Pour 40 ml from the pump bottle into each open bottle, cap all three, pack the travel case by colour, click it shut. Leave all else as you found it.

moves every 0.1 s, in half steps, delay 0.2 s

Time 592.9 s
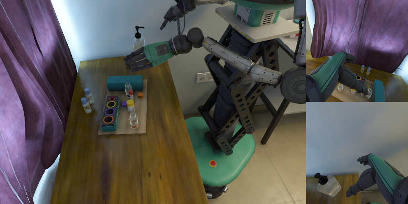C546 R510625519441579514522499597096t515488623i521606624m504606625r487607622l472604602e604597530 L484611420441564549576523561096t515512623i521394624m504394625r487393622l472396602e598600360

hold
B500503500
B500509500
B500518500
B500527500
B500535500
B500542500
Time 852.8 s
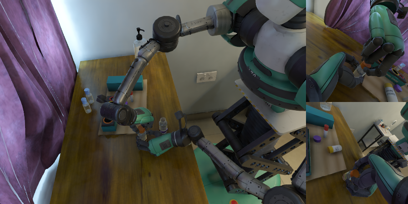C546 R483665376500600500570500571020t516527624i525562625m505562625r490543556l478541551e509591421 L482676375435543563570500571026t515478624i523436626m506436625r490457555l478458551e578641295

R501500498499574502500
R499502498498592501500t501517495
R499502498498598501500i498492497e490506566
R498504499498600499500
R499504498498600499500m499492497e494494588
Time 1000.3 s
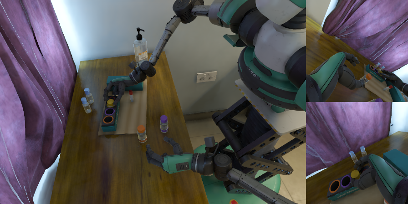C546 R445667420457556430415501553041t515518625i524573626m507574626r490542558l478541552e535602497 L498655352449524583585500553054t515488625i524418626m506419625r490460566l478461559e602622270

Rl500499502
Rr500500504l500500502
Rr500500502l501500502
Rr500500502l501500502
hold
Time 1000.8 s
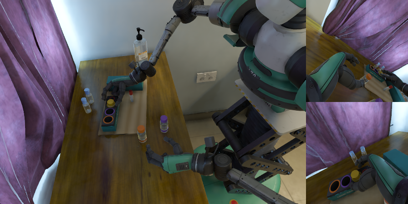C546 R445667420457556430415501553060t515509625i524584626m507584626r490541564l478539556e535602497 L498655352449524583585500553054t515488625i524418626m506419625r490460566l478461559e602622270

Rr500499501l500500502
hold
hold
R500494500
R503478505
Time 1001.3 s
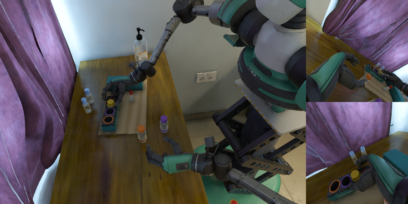C546 R445667420457556430415501553061t515509625i524584626m507584626r490540566l479539559e535602497 L498655352449524583585500553054t515488625i524418626m506419625r490460566l478461559e602622270

R507458512502500499500
R516440519510500494500
R525436523520500487500
R535458524537498477500
R540486520552498471500
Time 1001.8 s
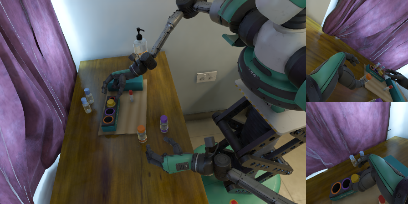C546 R448655424459564434415500553061t515509625i524584626m507584626r490540566l479539559e540595502 L498655352449524583585500553054t515488625i524418626m506419625r490460566l478461559e602622270

R543502516557496466500
R543506516558496464500
R541506516558496464500
R538506513555496467500
R530506511547498474500
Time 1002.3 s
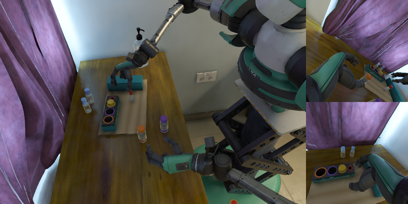C546 R460655430482594470414500551061t515509625i524584626m507584626r490540566l479539559e538592501 L498655352449524583585500553054t515488625i524418626m506419625r490460566l478461559e602622270

R523506508534500481500
R511504505518500488500
hold
hold
hold
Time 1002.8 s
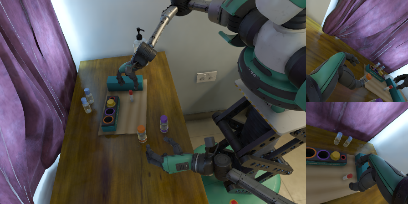C546 R466657433500600500413500549061t515509625i524584626m507584626r490540566l479539559e530591494 L498655352449524583585500553054t515488625i524418626m506419625r490460566l478461559e602622270

hold
hold
hold
hold
hold
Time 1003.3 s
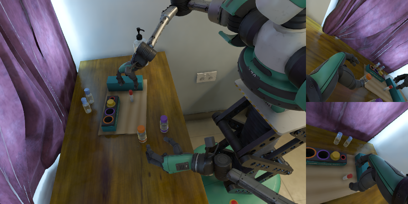C546 R466657433500600500413500549061t515509625i524584626m507584626r490540566l479539559e529591494 L498655352449524583585500553054t515488625i524418626m506419625r490460566l478461559e602622270

hold
hold
hold
hold
hold
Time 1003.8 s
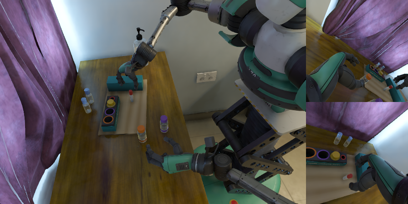C546 R466657433500600500413500549061t515509625i524584626m507584626r490540566l479539559e529591494 L498655352449524583585500553054t515488625i524418626m506419625r490460566l478461559e602622270

hold
hold
hold
hold
hold
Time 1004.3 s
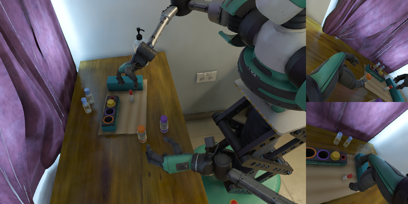C546 R466657433500600500413500549061t515509625i524584626m507584626r490540566l479539559e529591494 L498655352449524583585500553054t515488625i524418626m506419625r490460566l478461559e602622270

hold
hold
hold
hold
hold
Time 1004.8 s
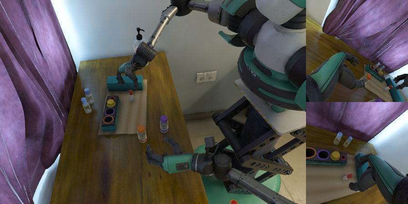C546 R466657433500600500413500549061t515509625i524584626m507584626r490540566l479539559e529591494 L498655352449524583585500553054t515488625i524418626m506419625r490460566l478461559e602622270

hold
hold
hold
hold
hold
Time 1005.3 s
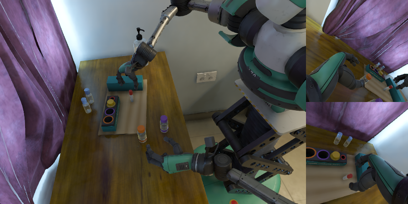C546 R466657433500600500413500549061t515509625i524584626m507584626r490540566l479539559e529591494 L498655352449524583585500553054t515488625i524418626m506419625r490460566l478461559e602622270

hold
hold
hold
hold
hold
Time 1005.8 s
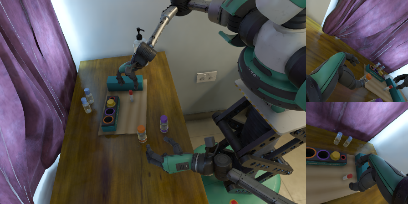C546 R466657433500600500413500549061t515509625i524584626m507584626r490540566l479539559e529591494 L498655352449524583585500553054t515488625i524418626m506419625r490460566l478461559e602622270

hold
hold
hold
hold
hold
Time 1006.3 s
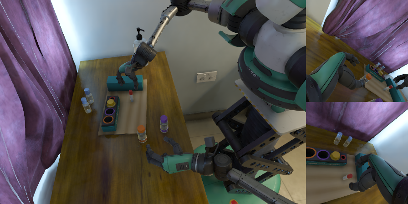C546 R466657433500600500413500549061t515509625i524584626m507584626r490540566l479539559e529591494 L498655352449524583585500553054t515488625i524418626m506419625r490460566l478461559e602622270

hold
hold
hold
hold
hold
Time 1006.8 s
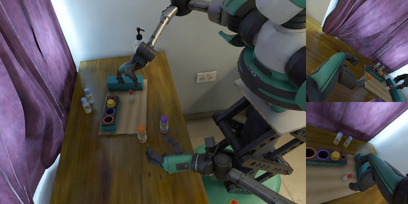C546 R466657433500600500413500549061t515509625i524584626m507584626r490540566l479539559e529591494 L498655352449524583585500553054t515488625i524418626m506419625r490460566l478461559e602622270

hold
R502520499t500502500i500496500m500496500
R503542497t500503500i500495500m500495500
R502548499i500495500m500495500
R500538500t500503500i500495500m500495500
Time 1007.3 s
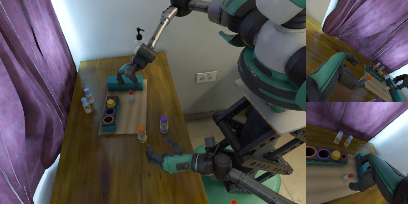C546 R467661433500600500413500549056t515510625i524581626m507581626r490540566l479539559e529593494 L498655352449524583585500553054t515488625i524418626m506419625r490460566l478461559e602622270

R500522500t500503500i500495500m500494500
Rt500504500i500495500m500494500
Rt500504500i500494500m500494500
Rt500504500i500494500m500494500
Rt500505500i500494500m500494500
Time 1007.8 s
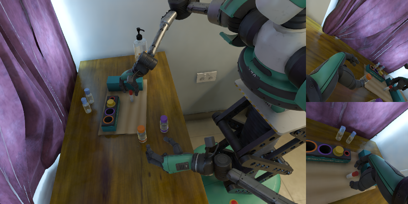C546 R467667433500600500413500549043t515515625i524573626m507573626r490540566l479539559e528595493 L498655352449524583585500553054t515488625i524418626m506419625r490460566l478461559e602622270

Rt500505500i500494500m500494500
Rt500506500i500494500m500494500
Rt500506500i500494500m500494500
Rt500507500i500494500m500494500
Rt500507500i500494500m500494500
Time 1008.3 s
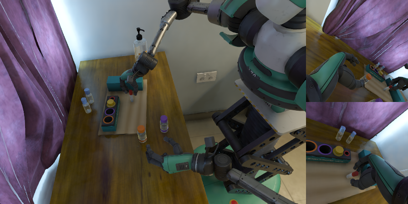C546 R467667433500600500413500549028t515521625i524565626m507564626r490540566l479539559e528595493 L498655352449524583585500553054t515488625i524418626m506419625r490460566l478461559e602622270

Rt500507500i500494500m500494500
Rt500507500i500494500m500494500
Rt500507499i500494499m500494499
Rt500503499i500495499m500498499
Rt500507498i499498499m499497498
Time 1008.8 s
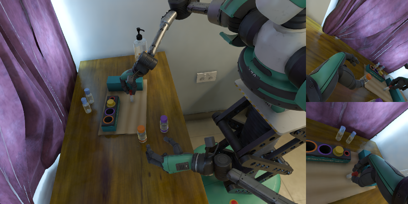C546 R467667433500600500413500549011t515530625i524556626m507556626r490540566l479539559e528595493 L498655352449524583585500553054t515488625i524418626m506419625r490460566l478461559e602622270

Rt501512496i499497498m499495497r500501498l500500498
Rt501511497r500500497l501500497
hold
Rt500509498i499496499r500500497l501501497
R500496500r500500497
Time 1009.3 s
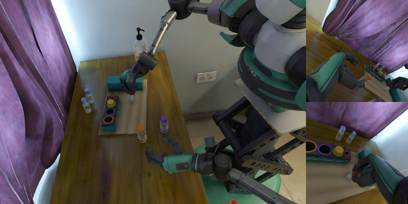C546 R467667433500600500413500549009t516532624i524555625m506556626r490540563l479539557e528595493 L498655352449524583585500553054t515488625i524418626m506419625r490460566l478461559e602622270

R500480500
R496460499500498500500r500500497l500500498
R475450493500490500500
R449448488500484500500
R434452484500478500500r499501498l500501498
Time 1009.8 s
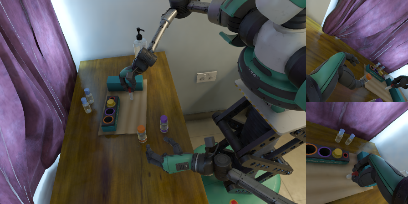C546 R464660432500600500412500547009t515532625i524555625m506556626r491540559l479540554e529593493 L498655352449524583585500553054t515488625i524418626m506419625r490460566l478461559e602622270

R426458482500474500500
R428466482500476500500e481486480
R440478485499480502500t500511497i498495498r500501499l500501499e479488478
R463500492499488502500t500512496i498494498m500494497
R488520499t500513496r500502499
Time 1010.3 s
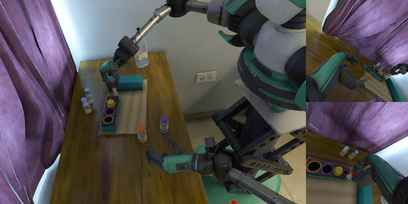C546 R447650428500600500404500529009t515532625i524555625m506556626r490541557l479541552e524590489 L498655352449524583585500553054t515488625i524418626m506419625r490460566l478461559e602622270

R498518501t500511497i499495498
R502508501t500509498m500495498
hold
Ri499496499
hold
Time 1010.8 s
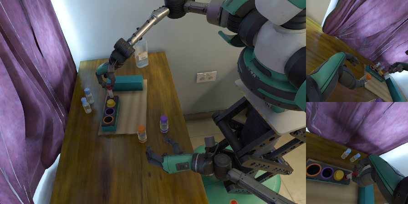C546 R444653427500600500403500525009t515531625i524555625m507556626r490543556l478542551e522591487 L498655352449524583585500553054t515488625i524418626m506419625r490460566l478461559e602622270

hold
hold
hold
R500498500
hold
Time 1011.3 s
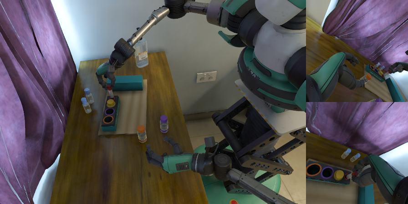C546 R444653427500600500403500525009t515532625i524555626m507556626r490543556l478542551e522591487 L498655352449524583585500553054t515488625i524418626m506419625r490460566l478461559e602622270

hold
hold
hold
hold
hold
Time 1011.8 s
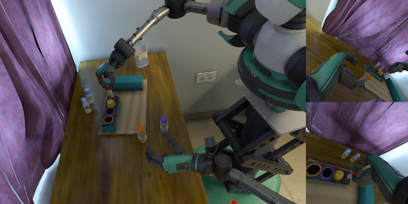C546 R444653427500600500403500525009t515532625i524555626m507556626r490543556l478542551e522591487 L498655352449524583585500553054t515488625i524418626m506419625r490460566l478461559e602622270

hold
hold
hold
hold
hold
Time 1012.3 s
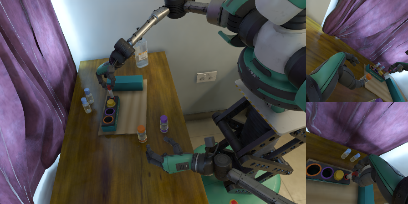C546 R444653427500600500403500525009t515532625i524555626m507556626r490543556l478542551e522591487 L498655352449524583585500553054t515488625i524418626m506419625r490460566l478461559e602622270

hold
hold
hold
hold
hold
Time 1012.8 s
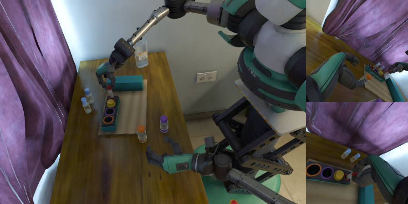C546 R444653427500600500403500525009t515532625i524555626m507556626r490543556l478542551e522591487 L498655352449524583585500553054t515488625i524418626m506419625r490460566l478461559e602622270

hold
hold
hold
hold
hold
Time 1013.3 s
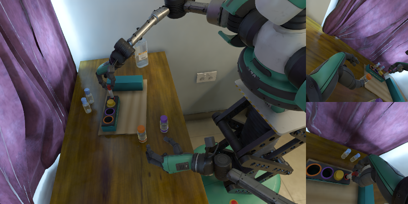C546 R444653427500600500403500525009t515532625i524555626m507556626r490543556l478542551e522591487 L498655352449524583585500553054t515488625i524418626m506419625r490460566l478461559e602622270

hold
hold
hold
hold
hold
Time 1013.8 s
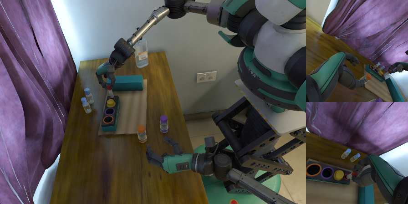C546 R444653427500600500403500525009t515532625i524555626m507556626r490543556l478542551e522591487 L498655352449524583585500553054t515488625i524418626m506419625r490460566l478461559e602622270

hold
hold
hold
hold
hold
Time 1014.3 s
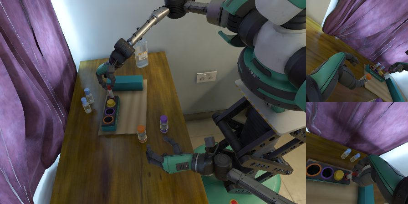C546 R444653427500600500403500525009t515532625i524555626m507556626r490543556l478542551e522591487 L498655352449524583585500553054t515488625i524418626m506419625r490460566l478461559e602622270

hold
hold
hold
hold
hold
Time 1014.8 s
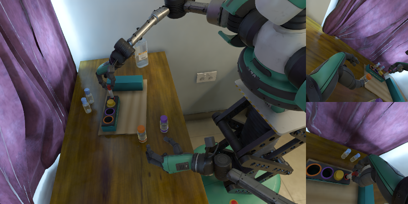C546 R444653427500600500403500525009t515532625i524555626m507556626r490543556l478542551e522591487 L498655352449524583585500553054t515488625i524418626m506419625r490460566l478461559e602622270

hold
hold
hold
hold
hold
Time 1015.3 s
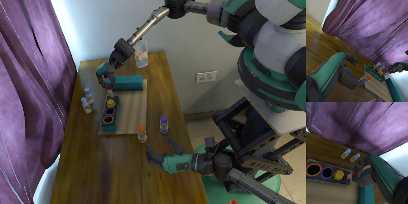C546 R444653427500600500403500525009t515532625i524555626m507556626r490543556l478542551e522591487 L498655352449524583585500553054t515488625i524418626m506419625r490460566l478461559e602622270

hold
hold
hold
hold
hold
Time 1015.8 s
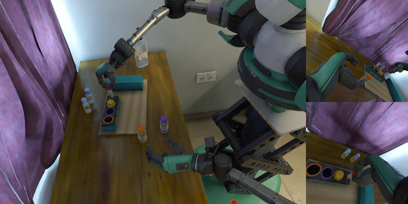C546 R444653427500600500403500525009t515532625i524555626m507556626r490543556l478542551e522591487 L498655352449524583585500553054t515488625i524418626m506419625r490460566l478461559e602622270

hold
hold
hold
hold
hold
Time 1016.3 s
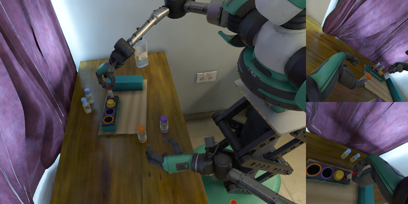C546 R444653427500600500403500525009t515532625i524555626m507556626r490543556l478542551e522591487 L498655352449524583585500553054t515488625i524418626m506419625r490460566l478461559e602622270

hold
hold
hold
hold
hold
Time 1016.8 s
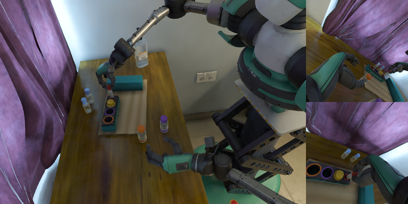C546 R444653427500600500403500525009t515532625i524555626m507556626r490543556l478542551e522591487 L498655352449524583585500553054t515488625i524418626m506419625r490460566l478461559e602622270

hold
R500508500499498502500
R498518499
R500520500499500502500
R501518498
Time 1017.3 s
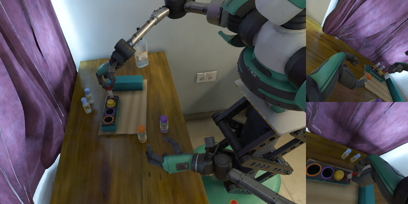C546 R444654427499600499403499525009t515532625i524555626m507556626r490543556l478542551e523591487 L498655352449524583585500553054t515488625i524418626m506419625r490460566l478461559e602622270

R500510500
R500502500
hold
hold
hold
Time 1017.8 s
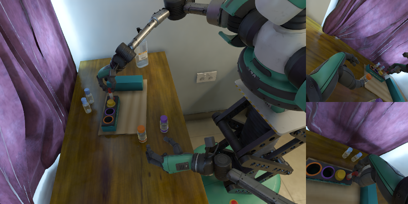C546 R444657427499600499403499525009t515532625i524555626m507556626r490543556l478542551e522592487 L498655352449524583585500553054t515488625i524418626m506419625r490460566l478461559e602622270

hold
hold
hold
hold
hold
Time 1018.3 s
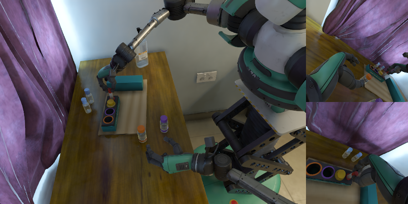C546 R444657427499600499403499525009t515532625i524555626m507556626r490543556l478542551e522592487 L498655352449524583585500553054t515488625i524418626m506419625r490460566l478461559e602622270

hold
hold
hold
hold
hold
